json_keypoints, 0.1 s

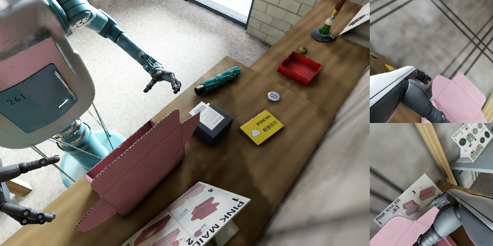R 485 -96 1075, 59 72 -36, 59 -69 -42, 96, tips 15 -12 123, 21 106 124, 4 106 125. L 344 332 914, 50 -85 14, -81 -52 -26, 96, tips 15 12 123, 21 -106 124, 4 -106 125. Base. Camera 774 8 1516, -37 39 -85, 74 68 -1
{"right": {"points": [414.5, -183.2, 1119.0, 450.4, -56.4, 1099.6, 519.2, -136.3, 1051.4], "thumb": [15.0, -12.0, 123.1], "index": [21.2, 105.6, 124.3], "middle": [4.0, 106.3, 125.3]}, "left": {"points": [283.1, 434.3, 897.7, 296.5, 301.7, 899.3, 390.8, 362.3, 929.3], "thumb": [15.1, 11.9, 123.1], "index": [21.2, -105.6, 124.3], "middle": [4.1, -106.1, 125.3]}, "base": [0.0, 0.0, 0.000]}

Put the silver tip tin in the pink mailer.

{"left": {"points": [284.6, 446.8, 901.0, 305.6, 315.2, 898.7, 396.7, 380.4, 928.8]}}
